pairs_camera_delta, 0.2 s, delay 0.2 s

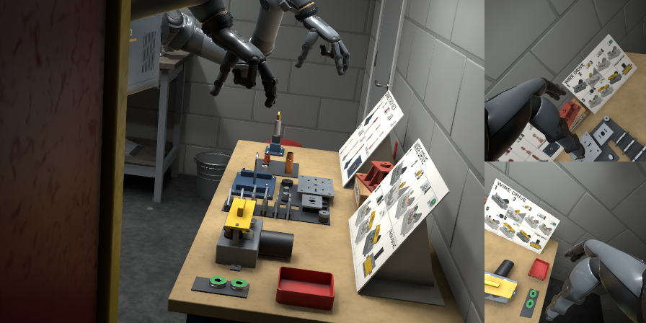R 1 -136 1311, -10 95 30, 94 19 -29, 96, tips 17 -13 122, 29 106 123, 6 107 125, -13 40 67. L 211 -255 1733, -10 95 30, -94 -19 29, 96, tips 17 13 122, 29 -106 123, 6 -107 125, -13 -40 67. Base. Camera 1534, 10 -95 -30

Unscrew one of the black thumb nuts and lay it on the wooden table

R: position x=-4 y=+25 z=+7 rotation rx=-2.0 ry=+20.8 rz=+6.7 grip=-17 thumb thumb_x=+0 thumb_y=+11 thumb_z=+2 index index_x=-1 index_y=-12 index_z=+1 middle middle_x=+0 middle_y=-13 middle_z=+0 ring ring_x=+0 ring_y=+0 ring_z=+0 | L: position x=-30 y=+34 z=-31 rotation rx=+0.2 ry=-1.8 rz=-0.5 grip=-17 thumb thumb_x=+0 thumb_y=-11 thumb_z=+2 index index_x=-1 index_y=+12 index_z=+1 middle middle_x=+0 middle_y=+13 middle_z=+0 ring ring_x=+0 ring_y=+0 ring_z=+0 | base forward=+0 left=+0 turn_left=+0.0
